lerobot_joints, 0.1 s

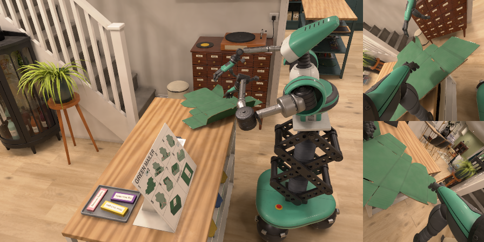R joints 70 84 -66 94 103 -52 -27, 521 -417 898, 0 1 -100, 86 51 0, 96, tips 15 -36 106, 21 130 107, 4 130 108, -12 130 104, -30 124 84. L joints 79 23 -76 113 58 -77 34, 406 -88 906, -6 8 -99, -60 80 10, 96, tips 15 34 109, 21 -126 110, 4 -128 111, -13 -128 107, -30 -123 86. Torso joints 220. Base. Camera 248 1603 1884, 25 -80 -55, -96 -26 -6
{"right_j1.pos": 69.8, "right_j2.pos": 83.6, "right_j3.pos": -65.5, "right_j4.pos": 93.6, "right_j5.pos": 103.0, "right_j6.pos": -51.9, "right_j7.pos": -27.4, "right_grip.pos": 100, "right_thumb_x.pos": 14.8, "right_thumb_y.pos": -36.3, "right_thumb_z.pos": 106.1, "right_index_x.pos": 21.0, "right_index_y.pos": 129.7, "right_index_z.pos": 107.3, "right_middle_x.pos": 3.7, "right_middle_y.pos": 130.4, "right_middle_z.pos": 108.3, "right_ring_x.pos": -12.2, "right_ring_y.pos": 130.5, "right_ring_z.pos": 104.0, "right_little_x.pos": -30.4, "right_little_y.pos": 124.3, "right_little_z.pos": 84.3, "left_j1.pos": 78.8, "left_j2.pos": 22.8, "left_j3.pos": -75.8, "left_j4.pos": 113.3, "left_j5.pos": 58.2, "left_j6.pos": -76.6, "left_j7.pos": 33.6, "left_grip.pos": 100, "left_thumb_x.pos": 14.7, "left_thumb_y.pos": 33.6, "left_thumb_z.pos": 109.0, "left_index_x.pos": 20.8, "left_index_y.pos": -126.4, "left_index_z.pos": 110.0, "left_middle_x.pos": 4.1, "left_middle_y.pos": -127.7, "left_middle_z.pos": 110.8, "left_ring_x.pos": -12.7, "left_ring_y.pos": -127.6, "left_ring_z.pos": 107.4, "left_little_x.pos": -30.1, "left_little_y.pos": -122.8, "left_little_z.pos": 86.3, "t1.pos": 219.8, "forward.pos": 0.0, "left.pos": 0.0, "turn_left.pos": 0.0}

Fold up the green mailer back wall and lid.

{"right_j1.pos": 56.5, "right_j2.pos": 82.8, "right_j3.pos": -50.7, "right_j4.pos": 93.8, "right_j5.pos": 101.0, "right_j6.pos": -53.4, "right_j7.pos": -26.8, "right_grip.pos": 100, "right_thumb_x.pos": 15.0, "right_thumb_y.pos": -36.6, "right_thumb_z.pos": 106.8, "right_index_x.pos": 21.0, "right_index_y.pos": 129.4, "right_index_z.pos": 107.6, "right_middle_x.pos": 3.7, "right_middle_y.pos": 130.6, "right_middle_z.pos": 108.9, "right_ring_x.pos": -12.2, "right_ring_y.pos": 130.5, "right_ring_z.pos": 104.0, "right_little_x.pos": -30.4, "right_little_y.pos": 125.1, "right_little_z.pos": 83.2, "left_j1.pos": 78.9, "left_j2.pos": 22.8, "left_j3.pos": -75.7, "left_j4.pos": 113.3, "left_j5.pos": 58.3, "left_j6.pos": -76.7, "left_j7.pos": 33.6, "left_grip.pos": 100, "left_thumb_x.pos": 14.7, "left_thumb_y.pos": 33.8, "left_thumb_z.pos": 108.9, "left_index_x.pos": 20.7, "left_index_y.pos": -126.9, "left_index_z.pos": 110.2, "left_middle_x.pos": 4.1, "left_middle_y.pos": -127.9, "left_middle_z.pos": 110.8, "left_ring_x.pos": -12.7, "left_ring_y.pos": -127.6, "left_ring_z.pos": 107.4, "left_little_x.pos": -29.9, "left_little_y.pos": -122.8, "left_little_z.pos": 85.8, "t1.pos": 219.2, "forward.pos": 0.0, "left.pos": 0.0, "turn_left.pos": 0.0}
